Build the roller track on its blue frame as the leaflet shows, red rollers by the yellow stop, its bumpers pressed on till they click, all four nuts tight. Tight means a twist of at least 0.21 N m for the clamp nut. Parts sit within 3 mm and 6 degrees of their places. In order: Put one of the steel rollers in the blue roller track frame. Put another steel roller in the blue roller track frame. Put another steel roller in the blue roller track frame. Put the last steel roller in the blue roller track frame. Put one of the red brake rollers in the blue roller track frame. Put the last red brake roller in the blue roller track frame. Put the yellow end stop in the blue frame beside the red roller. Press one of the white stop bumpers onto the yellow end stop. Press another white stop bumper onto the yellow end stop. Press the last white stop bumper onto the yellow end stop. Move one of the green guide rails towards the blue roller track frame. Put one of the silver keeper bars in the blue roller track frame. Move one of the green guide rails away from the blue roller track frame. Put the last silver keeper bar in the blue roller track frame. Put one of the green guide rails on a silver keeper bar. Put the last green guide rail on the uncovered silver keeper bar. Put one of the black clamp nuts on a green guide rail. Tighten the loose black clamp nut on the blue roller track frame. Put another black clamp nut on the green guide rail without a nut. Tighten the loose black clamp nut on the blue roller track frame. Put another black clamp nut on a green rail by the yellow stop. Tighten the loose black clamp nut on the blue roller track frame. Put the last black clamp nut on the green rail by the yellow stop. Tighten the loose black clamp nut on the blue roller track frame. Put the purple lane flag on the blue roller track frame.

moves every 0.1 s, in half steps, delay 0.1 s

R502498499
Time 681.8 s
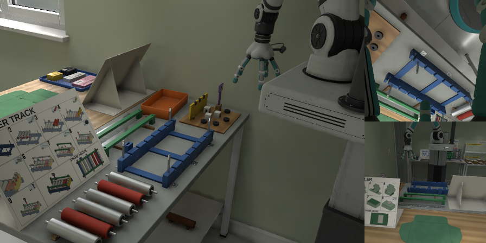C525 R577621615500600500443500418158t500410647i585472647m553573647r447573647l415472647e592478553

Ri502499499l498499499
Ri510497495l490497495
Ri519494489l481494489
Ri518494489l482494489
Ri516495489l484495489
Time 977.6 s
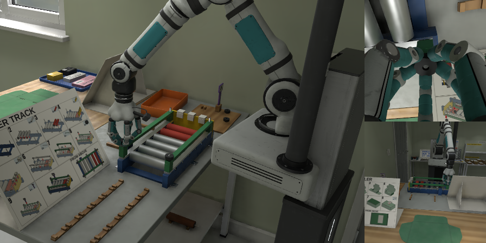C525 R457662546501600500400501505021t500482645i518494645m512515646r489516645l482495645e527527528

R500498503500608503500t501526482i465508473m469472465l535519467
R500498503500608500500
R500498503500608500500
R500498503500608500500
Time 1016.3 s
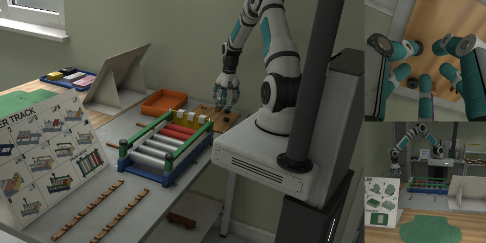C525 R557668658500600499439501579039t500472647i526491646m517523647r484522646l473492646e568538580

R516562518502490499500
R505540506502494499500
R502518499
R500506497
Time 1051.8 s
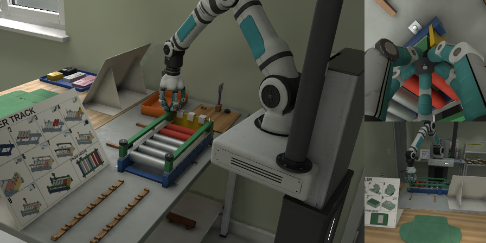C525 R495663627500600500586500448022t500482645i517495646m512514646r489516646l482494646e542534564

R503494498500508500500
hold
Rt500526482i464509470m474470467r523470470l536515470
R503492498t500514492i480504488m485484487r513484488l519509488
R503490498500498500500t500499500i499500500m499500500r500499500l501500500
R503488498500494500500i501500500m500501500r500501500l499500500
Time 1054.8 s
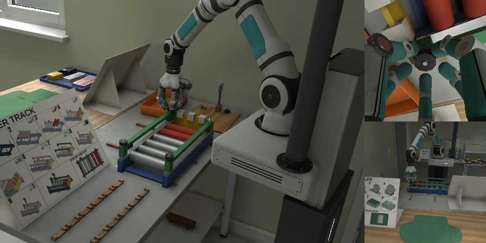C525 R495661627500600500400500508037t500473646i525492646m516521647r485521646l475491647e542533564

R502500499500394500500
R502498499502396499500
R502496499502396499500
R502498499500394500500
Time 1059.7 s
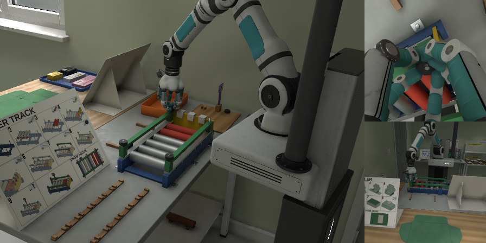C525 R494663627500600500594500467021t500483644i509486643m516494638r507520641l482505643e542534564

R507492499500532500500t502525482i483531478r489457476
R507492499500570500500t502525482i483533478m462507486
R510492500500564500500t503525482i484534478m463507487r487458478l538474473
R510492497500532500500t503524483i481521481m466510490r483462483l538471474
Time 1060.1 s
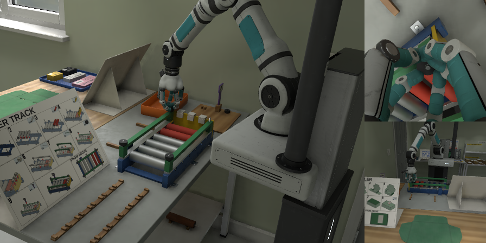C525 R494663627500600500584500446020t500484644i508486642m515493638r511518639l483508642e541534564

Rt500519487i479517481m477494485r495471484l530498480
R512502493t500516489i481515483m482492486r496475486l526508481
Rt500517489i477511482m489490488r510480483l524516481
Rt500513491i482510486m492494492r507483487l520513485
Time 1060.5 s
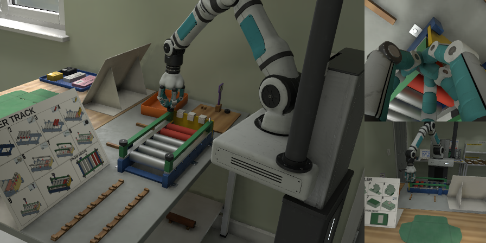C525 R494661628499600501576501435002t500488643i510491642m503498636r501512641l489488642e542534564

R508502491t500501498i496505497m501507503r498495497l506506496
R508500491497494500500t500489503i510500504m511520509r489508504l491500503
R508500491497490500500t500486504i514499505m513523511r487512506l487499504
R506500495499480498500m512521510r489510505l487500504
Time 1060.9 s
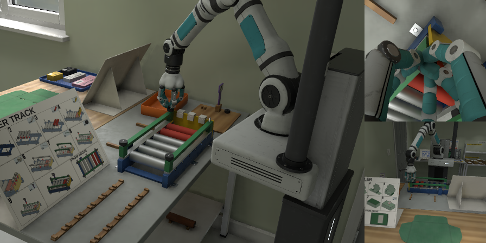C525 R494661627499600501576501435005t500485643i513490643m504501637r498513642l488489643e542533564

R503502498499466498500i509501502r489509505l491503502
R502502499499440498500r491503502
R502498499500414500500i502502500r496500500
R502498499500398500500r499499500
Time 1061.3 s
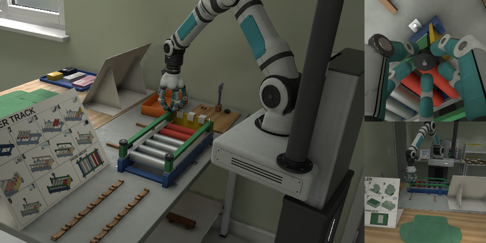C525 R495661627500600500590500457037t500474647i525491647m515521647r485523647l475491647e542534564

R502498499500394500500
R502498499500394500500
R502498499500396500500
R502498499500396500500
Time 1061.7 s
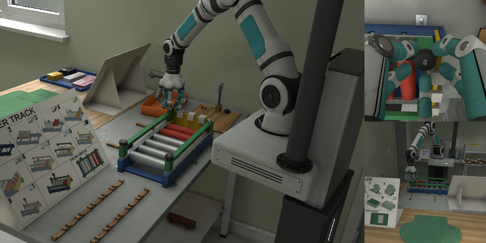C525 R495661627501600500595500532037t500473647i526492647m516521647r484522647l475492646e542534564

R502498499500394500500
R502498499500394500500
R502500499500394500500
R502502499500414500500
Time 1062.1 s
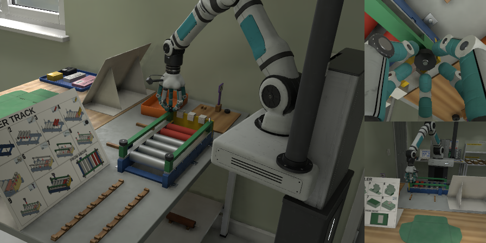C525 R495661627501600500544499590037t500473647i526492647m516521647r484522647l475492646e542534564

R503506500500442500500
R503506500500470500500
R502502499500488500500
hold
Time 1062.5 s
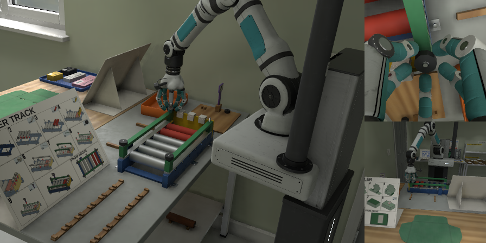C525 R495662627500600501499499600037t500473647i526492647m516521647r484522647l475492646e542534564

hold
R502498499500502500500t500501500i499500500m499499500r501499500
R503498500498504501500t500505500i496501500m497497500r503496500l504501500
R503498500498508501500t500506500i495501500m497496500l507502500
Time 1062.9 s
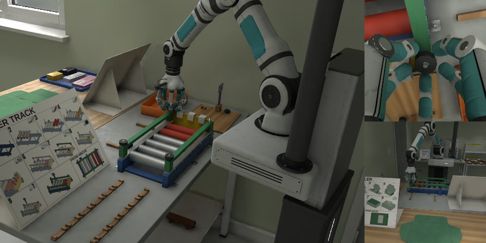C525 R495662627500600501498499600037t500473647i526492647m516521647r484522647l475492646e542534564

R502498499500518500500t500506500i495501500m497496500r503495500l505501500
R502498499500548500500t500506500i495502500m497495500r503495500l505501500
R502498499500580500500t500501500i495502500m498498500r503496500l502500500
R502500499500596500500t500512493i485505491m489487490r509487491l516505491
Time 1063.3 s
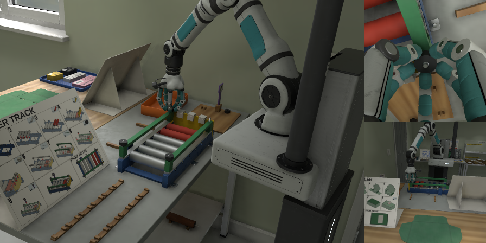C525 R495662627500600500509500600027t500479647i521493647m513518647r487518647l479493647e542534564

R500500500500594500500t500523485i472510479m481475478r517476479l528509480
R502498499500560500500t500525483i470512476m480474476r517471475l530509477
Ri472516478m478477478r514469476l531505478
Rt500526482i470519473m474475473r513465472l535502474
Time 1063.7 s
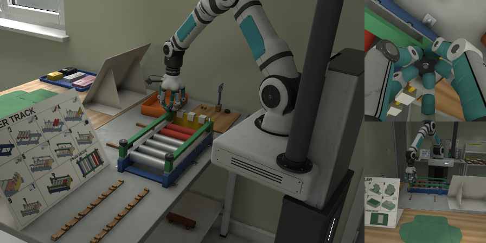C525 R495663627500600500569500572022t500482646i516489645m514513645r494519645l482499645e542534564

Rt500528480i468521470m472474470r514463469l537501472
Ri468522469m471473469r514462468l538501471
Rr513462468l538500471
R501492502i468523469m471474469
hold
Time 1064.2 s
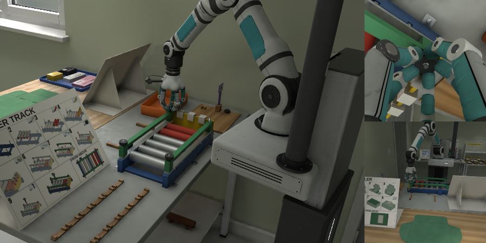C525 R495663627500600500570500572022t500482646i516489645m514513645r492518645l482498644e542534564

Ri468524469m470474469r518467469l538499471
hold
Rt500529479i468525468m469474468r519467469l539497470
hold
R501490502t500516491i481515486m484484487r511481487l522501487
R501488502t500499500i499500500m500499500r500499500l500501500
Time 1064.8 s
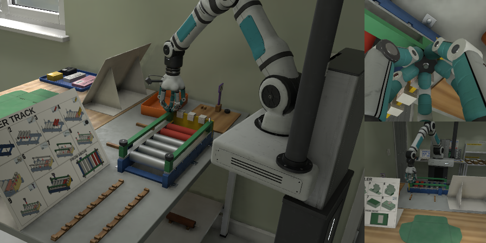C525 R495663627500600500569500572021t500482646i516490645m514513645r489514645l483497645e542534564

R501486502i500499500m501500500r499500500l499500500
R501486502i500500499m500501500
Rt500500499i500501499r500500499l501499499
R502496499500502500500i501501499l500499499
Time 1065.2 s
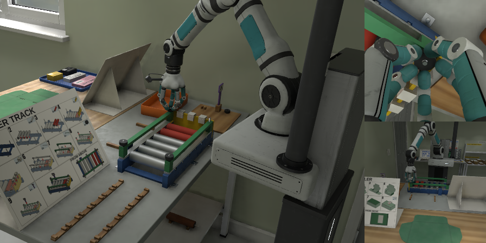C525 R495661627500600500570500572025t500480646i517488646m515514646r487515646l480498646e542534564

R502494499500502500500t500495500i505499500m503504500r498504500l496498500
R502482499t500491501i510500501m504509500r495508501l491496501
R503464500t500488501i513500502m505512501r493511501l488494502
R506446501t500487501i514499502m506513501r492512501l487493502
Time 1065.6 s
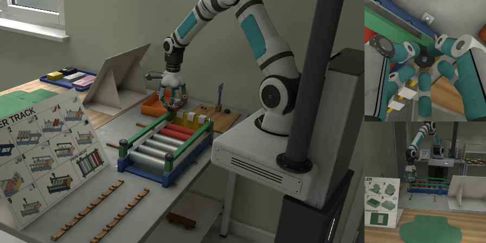C525 R495658627500600500571500571035t500474646i523489645m517519646r485520646l476495645e543533563

R515426509500496500500t500488500i514498501m506512501r492511501l487494501
R530412522500492500500t500489500i512498500m506510500r493510500l489495500
R552412540500490500500
R575426556500488500500
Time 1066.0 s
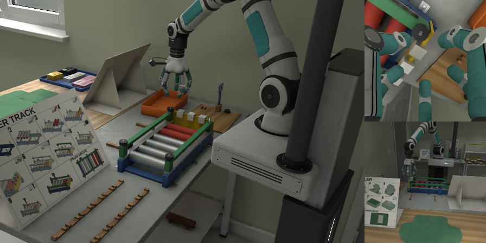C525 R499642631500600500568500573065t500459647i538487647m524533647r476532647l462488647e548527559

R590446566499486498500r499502500
R597462574499482498500
R599476577500478500500
R601486576500474500500
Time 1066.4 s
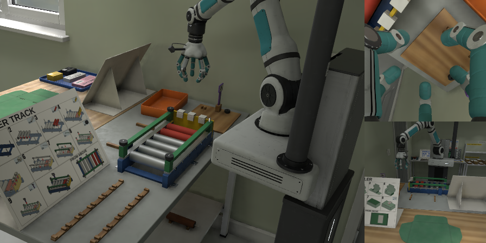C525 R518632646500600500558500581070t500457647i541487647m525535647r475535646l459487646e556526561

R601494576502472499500
R601502576502470499500
R601512576502470499500
R599522574500472500500
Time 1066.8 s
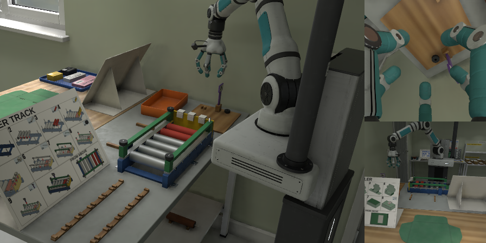C525 R539631663500600500540500592070t500457647i541487647m526535647r475535646l459487646e563530570

R594538571500476500500
R588556566502478499500
R576576557502480499500
R562594546502484499500
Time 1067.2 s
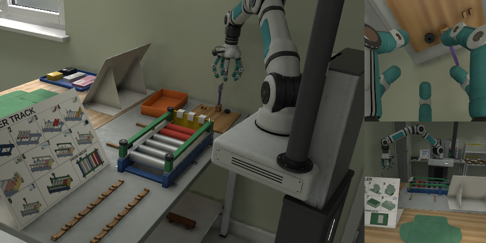C525 R558641678500600499523501597070t500457647i541487647m526535647r475535646l459487646e570541582

R545608531502488499500
R528616519502490499500
R513612507503492500500
R503600500
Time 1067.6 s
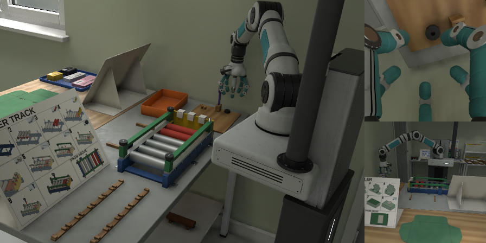C525 R567665685500600499513501599070t500457647i541487647m526535647r475535646l459487646e573557593

R500574497
R498548497
R499524498
hold
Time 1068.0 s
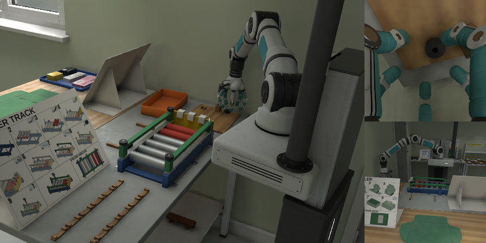C525 R567680685500600500513500599070t500457647i541487647m526535647r475535646l459487646e573566597

hold
hold
R500498497
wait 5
R499498496
R499500496
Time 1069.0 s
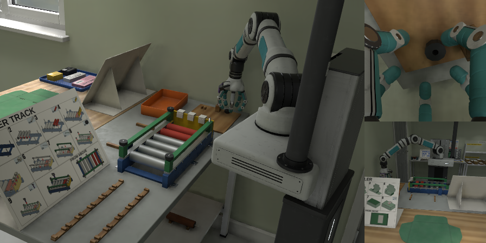C525 R567680685500600500513500599070t500457647i541487647m526535647r475535646l459487646e573566597

hold
hold
hold
R500506497
R502516496
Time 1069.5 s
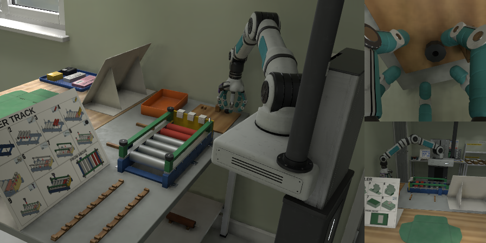C525 R567681685500600500513500599070t500457647i541487647m526535647r475535646l459487646e573566597

R502522496
R500520497
R500510497
hold
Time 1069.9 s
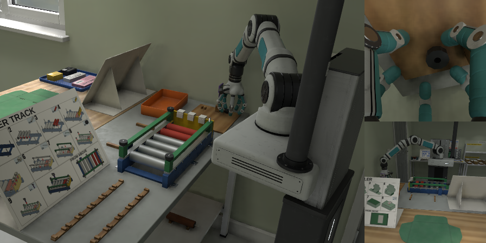C525 R567685685500600500513500599070t500457647i541487647m526535647r475535646l459487646e573569598

R500498497
hold
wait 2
Rt500504500i497501500m498497500r502498500l503501500
Rt500507500i493502500m496494500r504495500l506502500
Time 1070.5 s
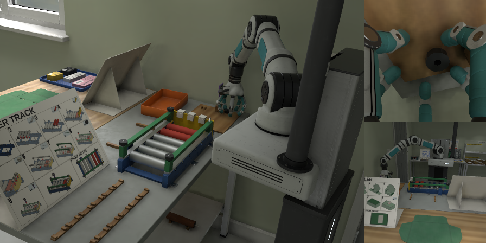C525 R567686685500600500513500599070t500457647i541487647m526535647r475535646l459487646e573569598

Rt500510500i490503500m494492500r506492500l509503500
Rt500511500i489504500m493491500r507491500l511503500
Rt500511500i489504500m493491500r507490500l511504500
Rt500511500i489504500m493490500r507490500l511504500
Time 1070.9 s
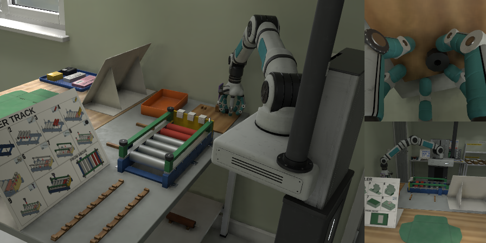C525 R567686685500600500513500599052t500467647i532489647m520528647r480528647l467489647e573569598

Rt500511500i494502500r507490500l511504500
Rt500504500i498501499m500498499r504495500l506502500
Rt500505496i489505494m495489494r505493495l509503495
Rt500514490i475510484m486478484r512483485l520506485
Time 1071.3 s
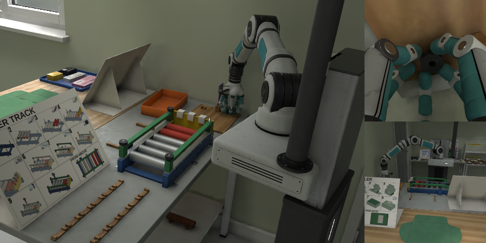C525 R567686685500600500513500599030t500479647i525490647m514523647r488518647l479494647e573569598

Rt500523483i463514472m479468472r519474473l531510473
Rt500520486i468515474m483470475r517477478l525508479
Rt500514492i475514483m489476484r512485488l516505490
Rt500513492i476514483m490477485r511486489l514503492
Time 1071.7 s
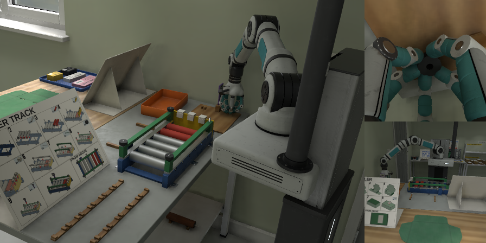C525 R567686685500600500513500599020t500483643i519489644m509519643r490512641l486497640e573569598

Rt500510494i481510488m492483490r509489492l511502494
Rt500504498i493504497m497493497r503496497l505501497
Rt500500499i499500500m500499500r501500500l501501499
Rt500500499i501500500m500500499r500500499l500501499
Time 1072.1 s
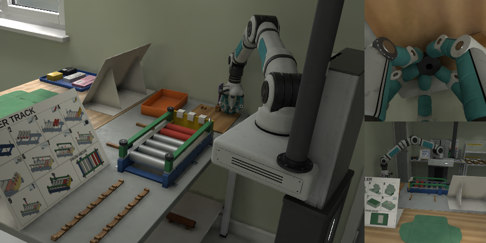C525 R567686685500600500513500599022t500482643i520489645m509520644r490513642l485496641e573569598

Rt500500499m500500499r500500499
Rt500499500i500500499m500500499r500500499l500500499
Rt500497500i502500499m501501499r499502499l498500499
Rt500490502i508499500m506505501r495508502l491497502
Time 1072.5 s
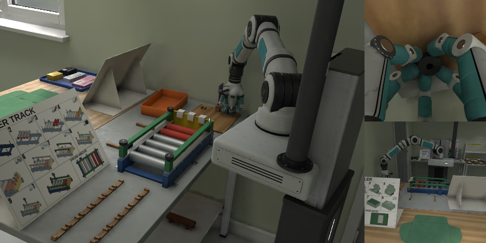C525 R567686685500600500513500599026t500480643i522488645m510522644r489515642l484496641e573569598

Rt500486503i514499501m512510502r490514504l482494504
Rt500484503i515499502m513511503r489515505l481493505
Rt500486502i513499502m510510502r490514503l483493504
Rt500490501l489496502
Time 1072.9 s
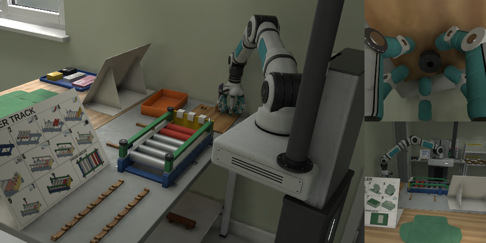C525 R567686685500600500513500599056t500464646i535487646m521531646r479528646l467490645e573569598

Rm503503500
Ri502500500
Rr499501500
Rl499499500
R500496497
R500488497
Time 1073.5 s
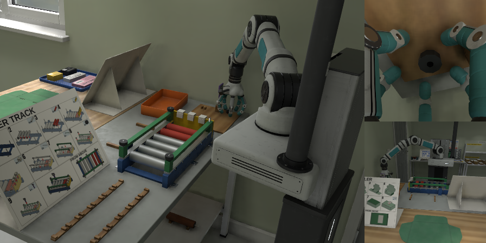C525 R567686685500600500513500599070t500457647i541486647m525535646r475535646l459487646e573569598

R500478497
R502472499
R500476497
R500486497
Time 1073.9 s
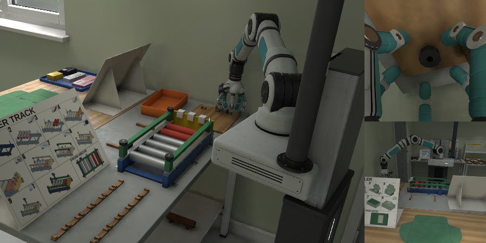C525 R567683685500600500513500599070t500457647i541486647m525535646r474535646l459486646e573567598

hold
R500496497
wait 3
Rt500504500i496502500m498497500r502498500l503501500
Rt500507500i493503500m496495500r504495500l506502500
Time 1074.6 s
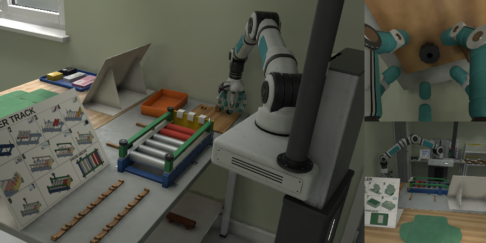C525 R567681685500600500513500599070t500457647i541486647m525535646r474535646l459486646e573566597

R499506498t500510500i490503500m494492500r506492500l509503500
R497516500t500505500i495502500m497496500r506492500l509503500
R497522500t500505500i495502500m497496500r503496500l504502500
R499520498t500501500i499500500m499499500r501500500
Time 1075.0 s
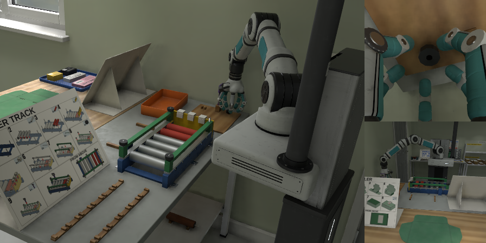C525 R567683685500600500513500599054t500466647i533489647m521529646r479528646l466489646e573567598

R500512497t500508497i490503496m494492497r505494497l507503497
Rt500501500i498500500m500499500r501499500l501500500
Rt500502499i496501499m499498499r501497499l503500499
Rt500507498i490503497m495492497r506492497l510503497
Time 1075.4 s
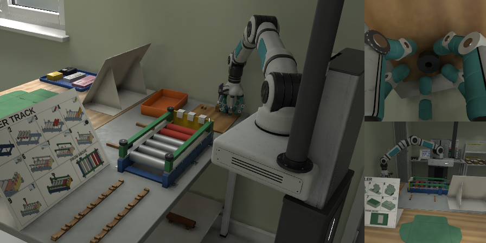C525 R566686685500600500513500599043t500471645i527491645m517524645r483524645l471491645e573569598

Rt500500501i500500501m500500501r499500501l499500501
Rt500502502i499500502m499499502r501499502l500500502
Rt500503502i499500503m499499503r501499503l501500503
Rt500508500i493502501m496494501r504494501l507502501
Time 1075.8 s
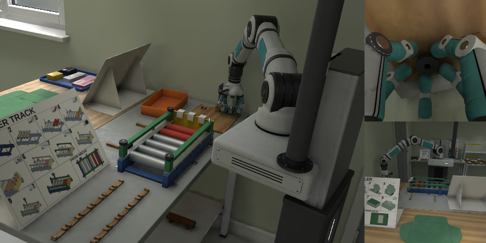C525 R566686685500600500513500599038t500473645i524492645m516522645r484521645l475492645e573569598

Rt500506500i494502500m494491500r505494500l510503500
Rt500505499i494502499m496495499r504495499l506502499
Rt500504500i496502499m496495499r502498499l505502499
Rt500508496i487505493m492490493r508490494l511504494
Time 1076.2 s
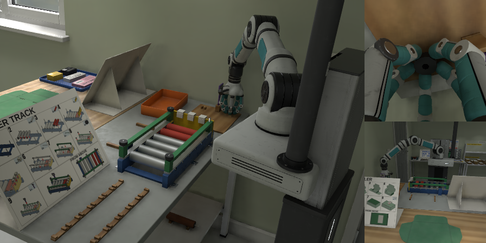C525 R566686685500600500513500599027t500479647i520493647m513517647r487518647l479493647e573569598

Rt500518489i473509482m484478482r516478482l526509483
Rt500525482i464512471m478470471r522469471l535512472
Rt500523484i466511474m479472474r521471474l533512474
R500494497t500525482i464511470m477470470r523469470l535513471
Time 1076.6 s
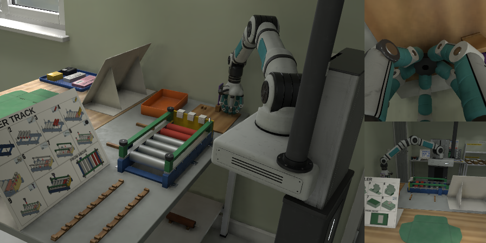C525 R566686685500600500513500599022t500483645i518495646m512515646r488516646l482493646e573569598

R500484497t500526481i462511468m475469468r524468468l536514469
R500470497i462511467m475469467r524467467l536514468
R500448497
R500430497l536515469
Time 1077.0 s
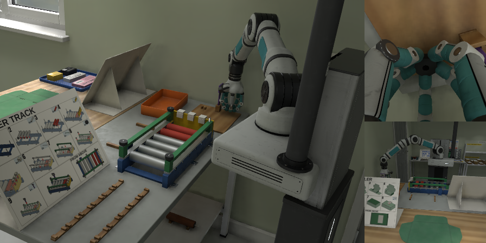C525 R566683685500600500513500599021t500483645i517495646m512515646r488516646l483493645e573567598

R500408497
R498396494500496500500
R490398475500480500500
R480414449499460498500
